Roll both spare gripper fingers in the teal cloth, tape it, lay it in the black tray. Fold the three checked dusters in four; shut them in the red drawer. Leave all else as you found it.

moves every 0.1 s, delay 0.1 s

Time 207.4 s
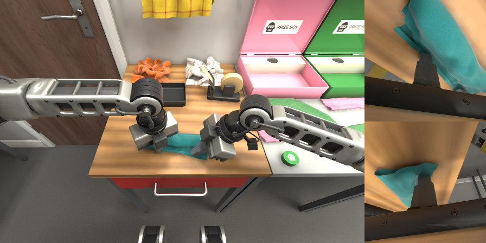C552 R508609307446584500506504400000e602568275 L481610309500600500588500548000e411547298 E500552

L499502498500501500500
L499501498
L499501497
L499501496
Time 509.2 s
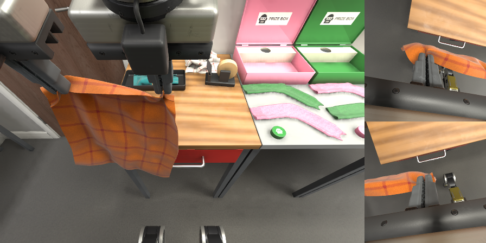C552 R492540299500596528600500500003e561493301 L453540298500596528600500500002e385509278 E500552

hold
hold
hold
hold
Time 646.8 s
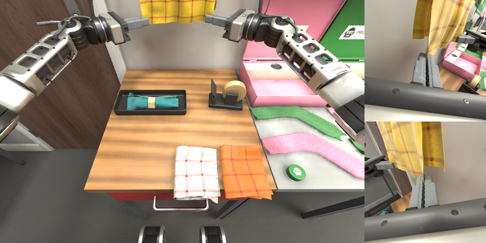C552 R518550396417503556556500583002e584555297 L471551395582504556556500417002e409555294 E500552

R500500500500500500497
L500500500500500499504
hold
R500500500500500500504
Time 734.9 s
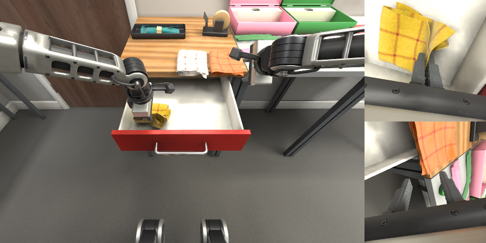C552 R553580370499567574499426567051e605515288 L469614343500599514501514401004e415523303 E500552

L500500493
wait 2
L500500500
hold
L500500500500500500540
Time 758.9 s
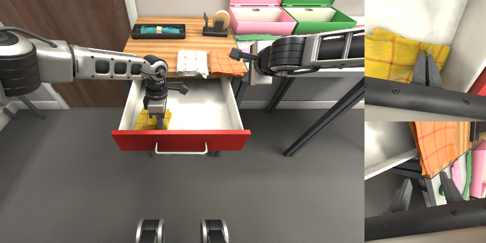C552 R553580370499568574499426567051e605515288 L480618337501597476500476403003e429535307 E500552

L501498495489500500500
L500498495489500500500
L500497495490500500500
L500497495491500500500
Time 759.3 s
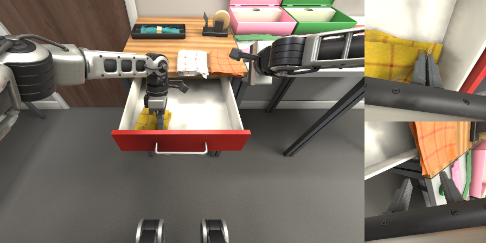C552 R553580370499568574499426568051e605515288 L480617335501592461500461408003e434538307 E500552

L500498497494500500500
hold
hold
hold
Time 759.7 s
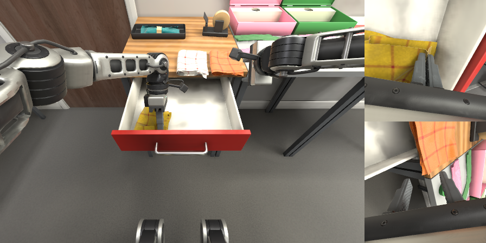C552 R553580370499567574499426567051e605515288 L480616333501588453500453412003e437540307 E500552

L500500500500500500529
hold
hold
hold
hold
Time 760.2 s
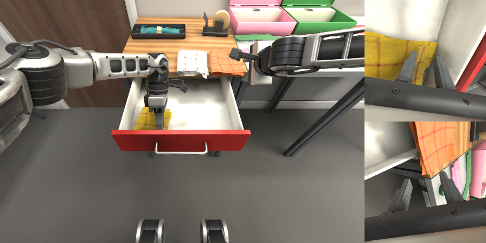C552 R553580370499567574499426567051e605515288 L480616333501588453500453412032e437540307 E500552

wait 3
L500491504505500500518
L500481508510500501500
L500476510512500501500
L500477510512500500500
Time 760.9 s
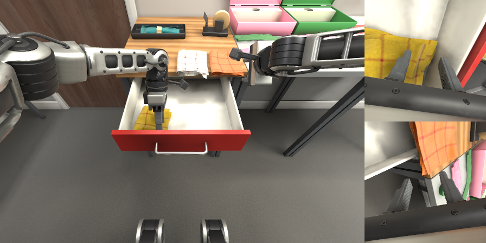C552 R553580370499567574499426567051e605515288 L480611335500592462501462408050e432533308 E500552

L500478511514500500500e486473499
L501479512517500500500
L502480512518500500500
L502481512518500500500
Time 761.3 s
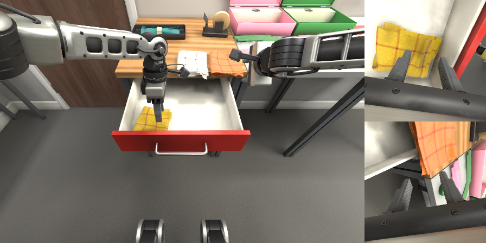C552 R553581370499567574499426567051e605515288 L480603340500598481501481402050e427525307 E500552

L502480512518500500500
L501481511517500500500
L501488506510500500500
L501496502
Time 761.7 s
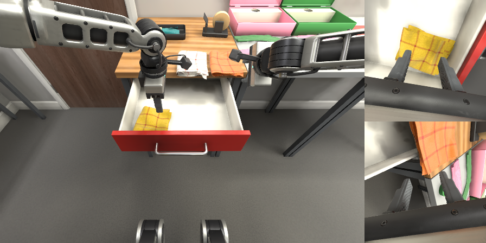C552 R553581370499567574499426567051e605515288 L481594345500600509501509400050e422515305 E500552

hold
L500500500500500500500
hold
L501499501501500500508
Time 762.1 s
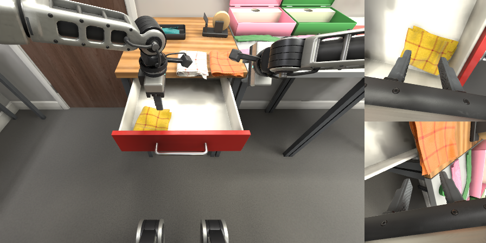C552 R553581370499568574499426567051e605515288 L481594345500599510501510401050e422515305 E500552

R503500500 L507495507506500500500
R506499500 L515491513511500500500
R508499500 L518488515514500500500
R507499500 L518488516514500500500
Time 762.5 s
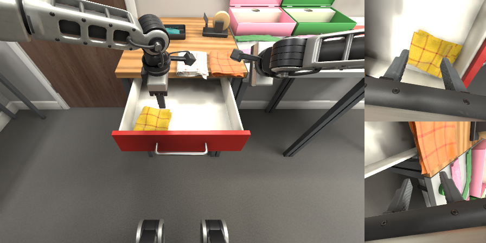C552 R554581370499567574499426567051e606515287 L485591349500598521501521402058e426513305 E500552

R507499500 L517488516514500500500
R507500500501500500500 L517488516514500500500
R507500500 L517488516514500500500e518490500
R506500500 L518489516514500500500
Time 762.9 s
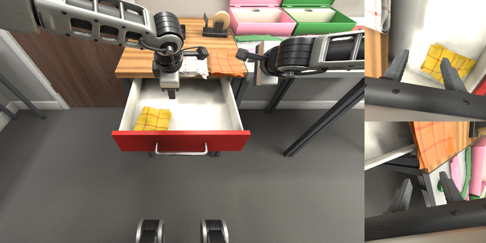C552 R557581370499567574499426567051e608515285 L492586355500592539501539408058e430510306 E500552

R506499500 L518491516515500500500
R505499500 L518494517514500500500
R505500500 L518495518514500501500
R505500500 L518496517514500501500
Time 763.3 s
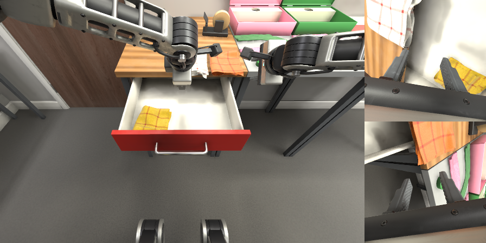C552 R559580370499567574499426567051e609515284 L500582362500582557501557418058e439507306 E500552

R505500500 L517498517514500500500
R504500500 L514500518513500500500
L511504518510500500500
R501500500 L507508517507500500500
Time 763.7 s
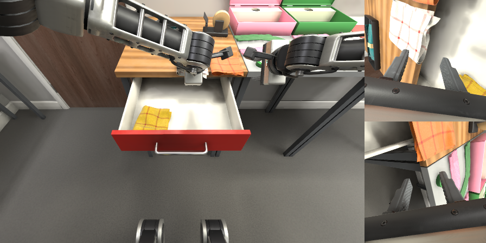C552 R562580370499567574499426567051e610515283 L507581371499567574500574433058e449511307 E500552

L503507510
L501502503
hold
hold
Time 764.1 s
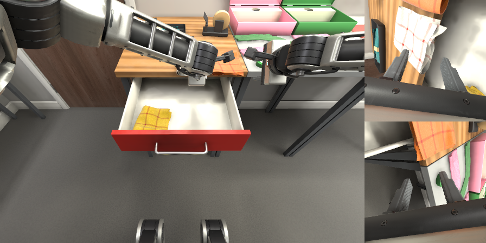C552 R562580370499567574499426567051e610515282 L509583375499564577500577436058e451514307 E500552

R500500500
hold
R500500499
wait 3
L500501501501500500500
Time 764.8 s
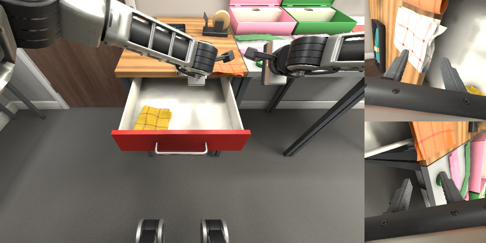C552 R562580369499567574499426567051e610515282 L509583374499564577500577436058e451514307 E500552

L500503503502500500500
L500504504502500499500
L500504504502500499500
L500504504503500500500
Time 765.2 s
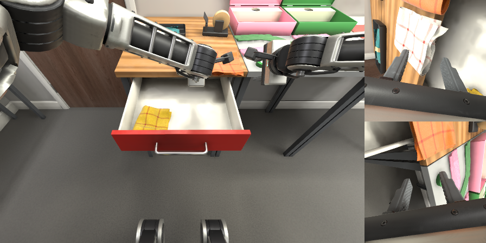C552 R562580369499567574499426567051e610515282 L509584376499562578501578438058e451515307 E500552

L500504504
L500504504502500500500
L500504504503500500500
L500504504503500500500
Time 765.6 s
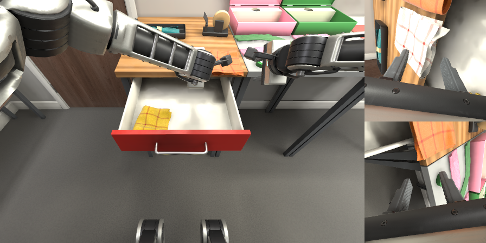C552 R562580369499567574499426567051e610515282 L509586378499559581501581441058e452517308 E500552

L500503504503500500500
L500504504
L500504504502500500500
L500503504
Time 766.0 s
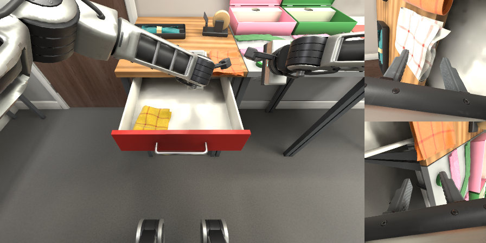C552 R562580369499567574499426567051e610515282 L509588380499556583501583444058e453520308 E500552

L500503504501500500500
L500503505501500500500
L500504505501500500500
L500503505501500500500
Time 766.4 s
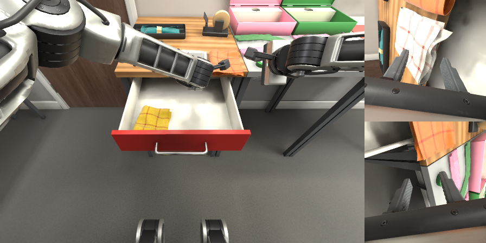C552 R562580369499567574499426567051e610515282 L509589381499555584501584445058e454521308 E500552

L500503505501500500500
L500503504501500500500
L500503504501500500500
L500502503
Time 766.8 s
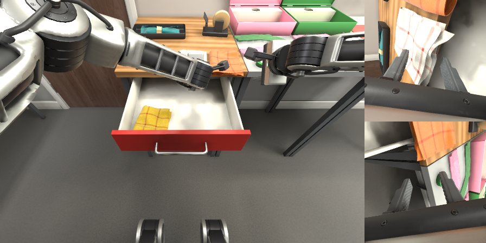C552 R562580369499567574499426567051e610515282 L509590383499553585501585447058e455523308 E500552

hold
hold
L500500500500500500492
hold
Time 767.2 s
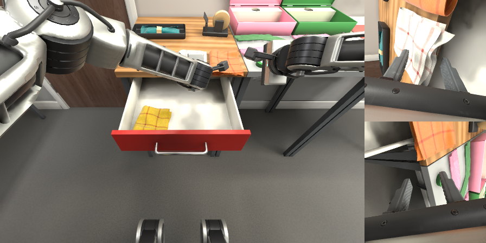C552 R562580369499567574499426567051e610515282 L509591384499553585501585447055e455524308 E500552

L500500500500500500492
hold
L500499500500500500492
hold
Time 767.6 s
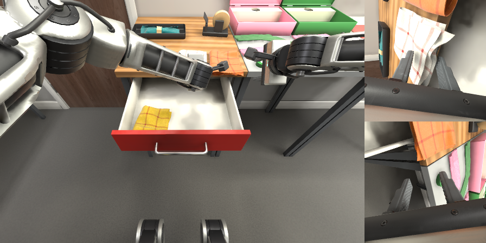C552 R562580369499567574499426567051e610515282 L509590384499553585501585447033e455524308 E500552

L499500500500500500492
hold
L500500500500500500492
hold
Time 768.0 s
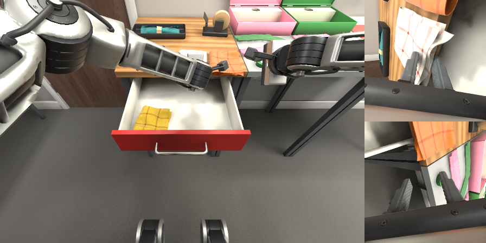C552 R562580369499567574499426567051e610515282 L508590384499553585501585447017e455524308 E500552

L500500500500500500493
hold
L500500500500500500496
hold
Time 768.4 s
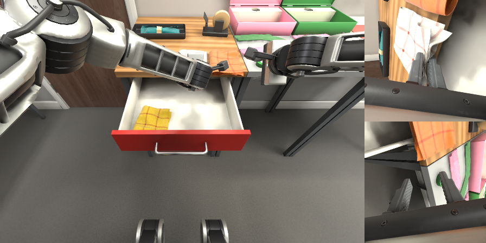C552 R562580369499567574499426567051e610515282 L508590384499553585501585447005e455524308 E500552

L500501500500500500497
hold
R500500500
hold
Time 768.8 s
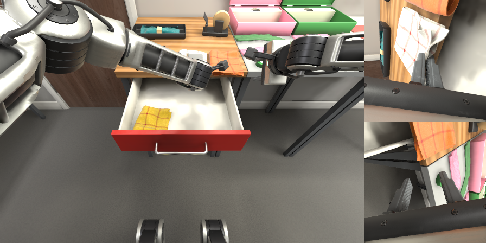C552 R562580369499567574499426567051e610515282 L508590384499553585501585447004e455523308 E500552

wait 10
L500497497497500500500
R500500500 L499492493494500500500
L498489492493500500500
L497487493494500500500
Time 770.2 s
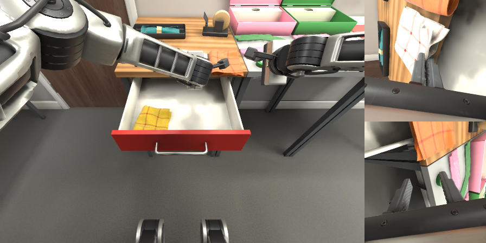C552 R562580369499567574499426567051e610515282 L508588382499556583501583444004e454521308 E500552

L497488495495500500500e494486499
L497488496496500500500e495485498
L497489496496500500500
L496489496496500500500
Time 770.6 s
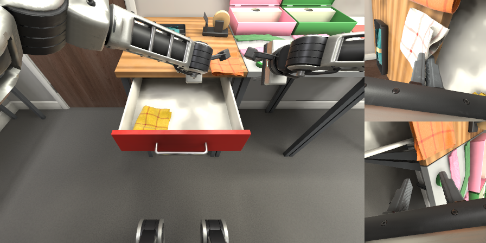C552 R562580369499567574499426567051e610515282 L507583380499562578501578438004e451515308 E500552

L496488496496500500500
L497488497496500500500
L497488497496500500500
L496489496495500500500
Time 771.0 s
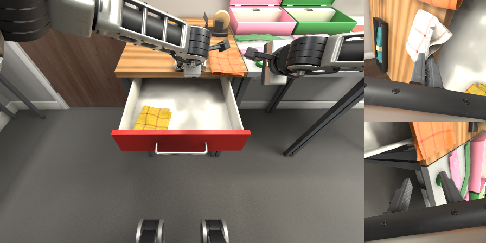C552 R562579369499567574499426567051e610515282 L506578378499567574501574433004e448511307 E500552

L496489496495500500500
L497488497496500500500
L497489498496500500500
L497489498496500500500
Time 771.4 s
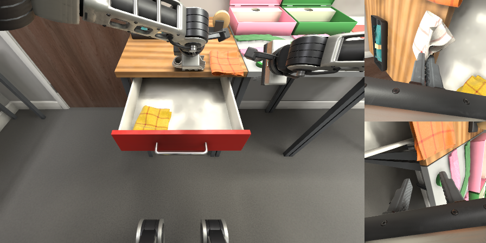C552 R562579369499567574499426567051e610515282 L504573377499572570501570428004e445507306 E500552

L497488497496500500500
L496488497496500500500
L496489497496500500500
L497489497496500500500
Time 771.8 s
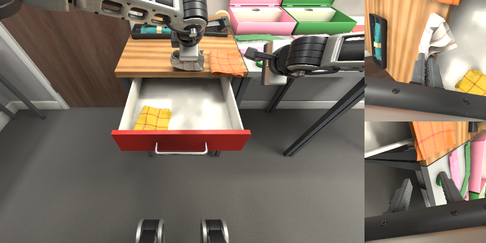C552 R562579369499567574499426567051e610515282 L503568376500576565501565424004e443505306 E500552

L497489496495500500500
L497490496495500500500
L497492496495500500500
L498494496496500500500
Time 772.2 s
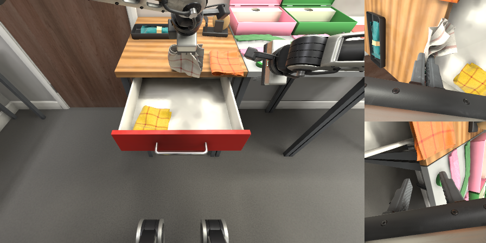C552 R562579369499567574499426567051e610515282 L501563374500580560501560420004e441502305 E500552

L499499497497500500500
L499505499497500500500
L500510500497500500500
L500512500498500500500
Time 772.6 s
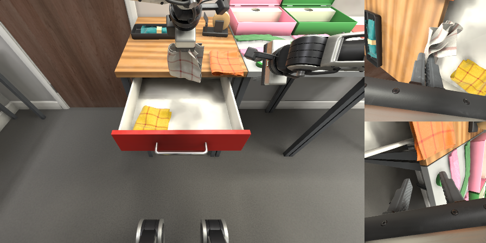C552 R562579369499567574499426567051e610515282 L500563373500583556501556417004e441503305 E500552

L500513500498500500500
L500512501498500500500
L500513502498500500500
L499514502498500500500
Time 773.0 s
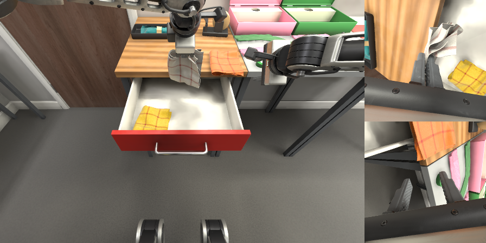C552 R562580369499567574499426567051e610515282 L501568373500585553501553415004e441505306 E500552

L500514502
L500514502499500500500
L500514502
L500514502499500500500
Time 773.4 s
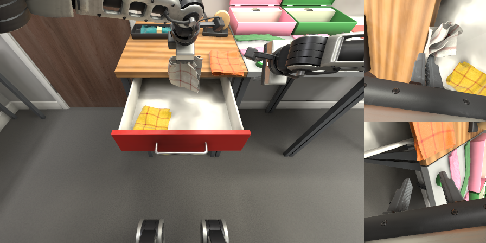C552 R562579369499567574499426567051e610515282 L500574374500586551501551414004e442509307 E500552

L500514502498500500500
L500513502
L500508501
hold
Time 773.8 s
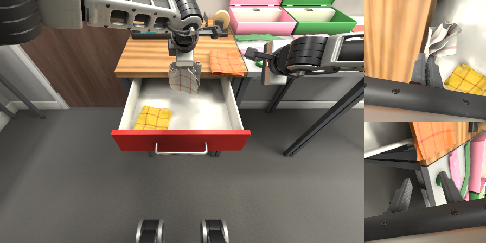C552 R562580369499567574499426567051e610515282 L500580375500587550501550413004e444513308 E500552

hold
L500500500
hold
hold
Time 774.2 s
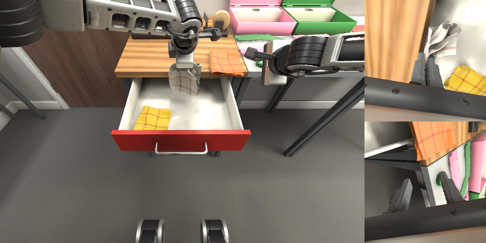C552 R562580369499567574499426567051e610515282 L500581375500587550501550413004e444513308 E500552

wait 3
L500505501
L500510502
L499512503499500500500
L499512502
L500511502
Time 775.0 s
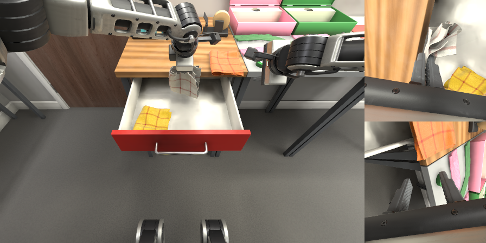C552 R562580369499567574499426567051e610515282 L500584376500587549501549413004e445516308 E500552

L501511502
L500511501499500500500
L500511500
L500510498499500500500
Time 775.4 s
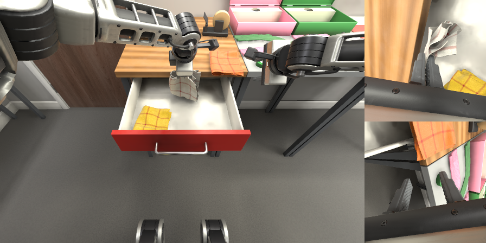C552 R562580369499567574499426567051e610515282 L500589377500587549501549413004e446519308 E500552

L500509495499500500500
L500508493498500500500
L500507492e501497500
L500507491498500500500e498497499
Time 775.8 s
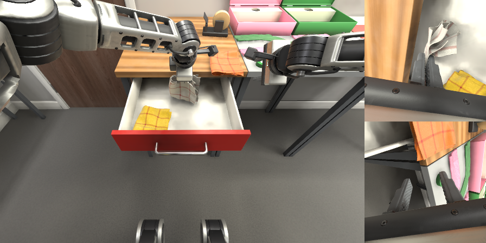C552 R562579369499567574499426567051e610515282 L500593375500588547501547412004e446521309 E500552

L500506491
L499507491498500500500
L500506491498500500500
L500505490498500500500
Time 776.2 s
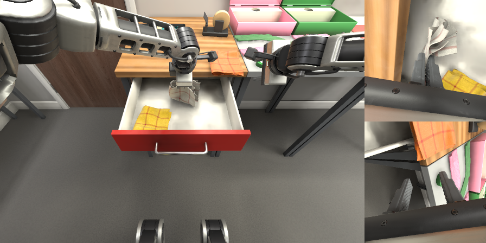C552 R562580369499567574499426567051e610515282 L500596371500589545501545411004e445520309 E500552

L500505490498500500500
L500504490498500500500
L500504490498500500500
L500505490498500500500
